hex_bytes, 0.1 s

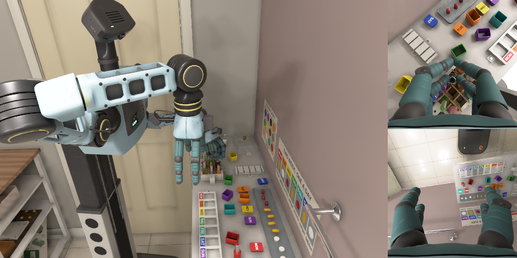R -25 375 546, 0 100 0, 14 0 99, 112, tips 19 -66 131, 19 66 131, -19 66 131, -19 -66 131. L 86 725 1088, 40 82 -41, -71 0 -70, 0, tips 18 8 130, 19 -5 130, -19 -12 131, -19 13 131. Base. Camera 831, -2 46 89, 100 5 0

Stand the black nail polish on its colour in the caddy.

8008008008008008000008008008008008008008008008008008008007E180083C800800800FFF800800800800800800800800800800800800800800800
